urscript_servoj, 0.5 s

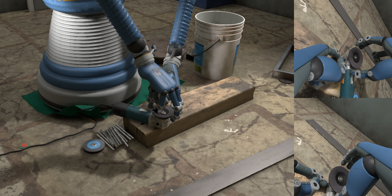R joints 68 -4 33 62 24 36 -53, 649 7 186, 0 0 -100, 99 16 0, 115, tips 26 4 198, 42 145 200, 10 144 200, -18 66 96. L joints 41 25 65 58 -111 20 112, 529 39 175, 0 -97 -26, -71 -18 68, 0, tips 55 -124 151, 51 -175 193, 10 -65 103, -18 -60 95. Torso joints 20. Camera 1627 -858 976, -68 54 -49, 61 79 1
servoj([1.1841, -0.0616, 0.5695, 1.0778, 0.4130, 0.6342, -0.9322]) # right
rq_move(64) # right
set_thumb([0.026, 0.004, 0.198]) # right
set_index([0.042, 0.145, 0.200]) # right
set_middle([0.010, 0.144, 0.200]) # right
set_ring([-0.018, 0.066, 0.096]) # right
servoj([0.7107, 0.4422, 1.1404, 1.0152, -1.9344, 0.3448, 1.9502]) # left
rq_move(255) # left
set_thumb([0.055, -0.124, 0.151]) # left
set_index([0.051, -0.175, 0.193]) # left
set_middle([0.010, -0.065, 0.103]) # left
set_ring([-0.018, -0.060, 0.095]) # left
set_torso([0.020])

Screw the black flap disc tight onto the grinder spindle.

servoj([1.2344, -0.0475, 0.5740, 1.1538, 0.4224, 0.6610, -0.9280]) # right
rq_move(48) # right
set_thumb([0.027, 0.000, 0.198]) # right
set_index([0.042, 0.150, 0.200]) # right
set_middle([0.011, 0.150, 0.200]) # right
set_ring([-0.018, 0.065, 0.106]) # right
servoj([0.7134, 0.4757, 1.1314, 1.0405, -1.9460, 0.3593, 1.9549]) # left
set_index([0.050, -0.175, 0.193]) # left
set_middle([0.009, -0.065, 0.104]) # left
